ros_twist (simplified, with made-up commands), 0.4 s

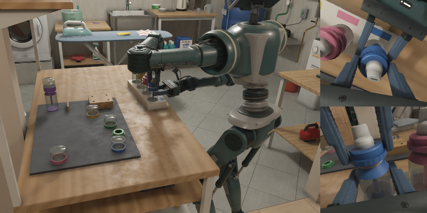R 353 273 80, 37 92 -8, 93 -38 -1, 53. L 352 272 127, 0 0 -100, -99 16 -1, 52. Base. Camera -602 1170 639, 64 -63 -44, -69 -72 3

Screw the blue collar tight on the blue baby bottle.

right_twist: {linear: {x: 0.000, y: 0.000, z: 0.000}, angular: {x: 0.00, y: 0.00, z: 0.00}}
right_gripper: {position: 0.044}
left_twist: {linear: {x: 0.000, y: 0.001, z: -0.001}, angular: {x: 0.02, y: 0.00, z: -2.05}}
left_gripper: {position: 0.040}
cmd_vel: {linear: {x: 0.000, y: 0.000}, angular: {z: 0.000}}
